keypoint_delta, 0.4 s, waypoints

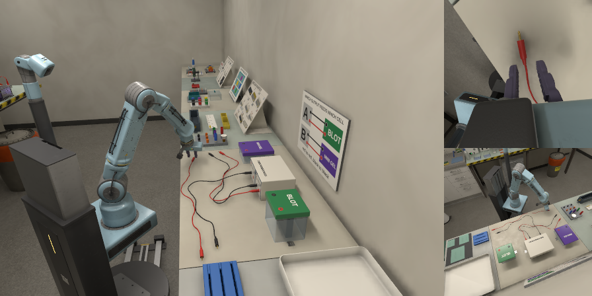R -188 703 1367, 4 94 33, 99 0 -15, 28. Base. Camera 749, -1 44 90, 100 2 0

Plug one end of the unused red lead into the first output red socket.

R506531519499500501499500502 B500500500
